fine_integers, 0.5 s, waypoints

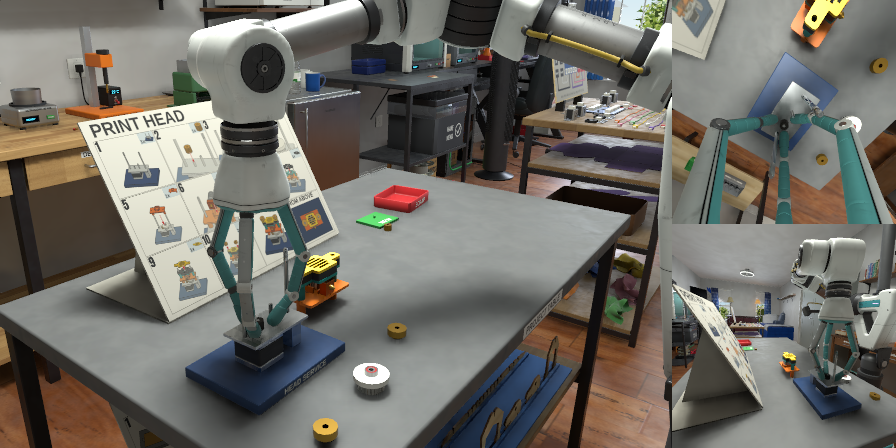R 443 247 70, 1 0 -100, -98 -18 -1, 22, tips 0 -18 199, 15 9 199, -15 9 199. Base. Camera -46 624 415, 65 -68 -34, -72 -69 0
44257,24692,6987,-24155,20036,-66,2241,0,-1764,19931,1537,902,19934,-1496,880,19945,0,0,0

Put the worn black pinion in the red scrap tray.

44262,24692,6982,-24155,20034,-64,0,0,-938,19930,761,403,19932,-726,419,19946,0,-9,-1
